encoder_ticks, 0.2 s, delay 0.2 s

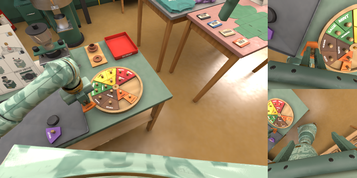R joints 134 46 -92 110 -103 132 -160, 362 -197 1285, 0 0 -100, 0 -100 0, 110. L joints 24 43 -35 124 99 -136 -36, 351 239 893, 0 -1 -100, 69 -73 0, 13. Torso joints 376. Base. Camera 122 5 1398, 53 4 -85, 8 -100 0
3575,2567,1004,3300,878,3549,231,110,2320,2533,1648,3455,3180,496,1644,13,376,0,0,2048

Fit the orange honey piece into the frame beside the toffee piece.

3575,2567,1005,3301,878,3548,232,110,2490,2345,1456,3334,3180,443,1715,0,376,0,0,2048
